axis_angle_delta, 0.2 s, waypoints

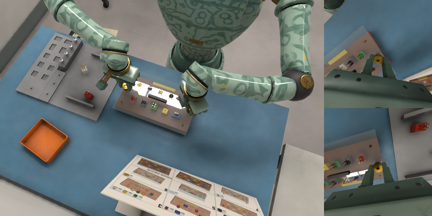R 460 -188 894, -1 0 -100, -8 -100 0, 24. L 475 59 895, 1 -1 -100, 77 64 0, 24. Base. Camera 811 73 1671, -37 -13 -92, -31 95 -1

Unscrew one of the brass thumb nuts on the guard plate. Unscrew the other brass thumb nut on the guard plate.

right position: 0.1 0.0 -0.1; rotation: 0.02 0.00 1.00 27.5; gripper: 0.0
left position: 0.0 0.1 -0.1; rotation: 0.01 0.02 1.00 27.2; gripper: 0.0
base: 0.0 0.0 0.0
